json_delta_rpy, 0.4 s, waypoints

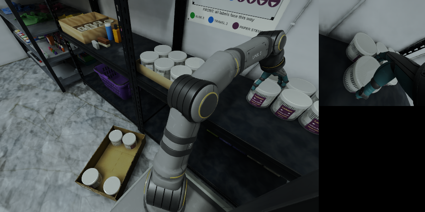R -13 -517 616, 0 0 -100, -65 -76 0, 81, tips 13 -14 101, 18 96 100, 3 92 104. Base. Head -48 47. Camera -7 99 988, 46 -51 -73, -74 -67 0

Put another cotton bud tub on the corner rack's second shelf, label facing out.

{"arm": {"position": {"x": 2.5, "y": 3.4, "z": 25.3}, "thumb": {"thumb_x": -1.3, "thumb_y": -6.2, "thumb_z": -3.0}, "index": {"index_x": 0.0, "index_y": 3.0, "index_z": -1.7}, "middle": {"middle_x": 0.0, "middle_y": 7.3, "middle_z": -5.5}}, "head": {"pan": -0.1, "tilt": 0.0}}
